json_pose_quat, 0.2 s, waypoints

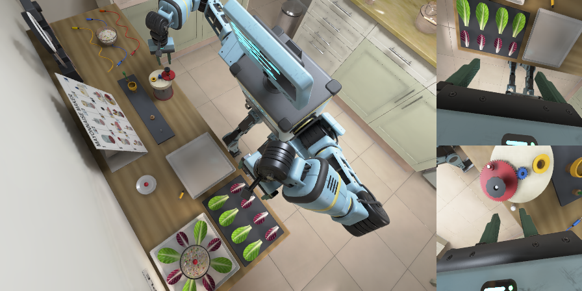R 338 -490 1007, 0 0 -100, 93 -36 0, 39. L 412 240 1183, 0 0 -100, 0 -100 0, 110. Base. Camera 642 256 1819, -30 -26 -92, -81 58 10
{"right": {"position": [0.338, -0.490, 1.007], "rotation": [0.001, 0.824, 0.567, -0.003], "gripper": 0.039}, "left": {"position": [0.412, 0.240, 1.183], "rotation": [0.001, 1.000, 0.001, 0.001], "gripper": 0.110}, "base": [0.000, 0.000, 0.000]}

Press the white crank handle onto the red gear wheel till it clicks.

{"right": {"position": [0.332, -0.518, 0.962], "rotation": [0.001, 0.834, 0.552, -0.003], "gripper": 0.035}, "left": {"position": [0.413, 0.240, 1.183], "rotation": [0.000, 1.000, 0.001, 0.000]}}
